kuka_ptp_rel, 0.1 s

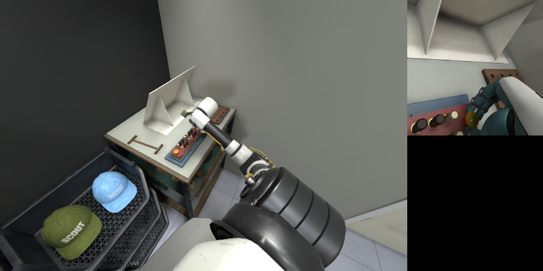R joints 14 41 102 21 -81 35, 494 -483 66, 0 -1 -100, 87 -49 1, 16, tips 15 31 124, 24 63 126, 6 61 125, -10 42 57, -22 41 52. Torso joints 378. Base. Head -46 45. Camera 63 -73 603, 48 -50 -72, -72 -70 1

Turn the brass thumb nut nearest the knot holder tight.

GRIP(0.7)
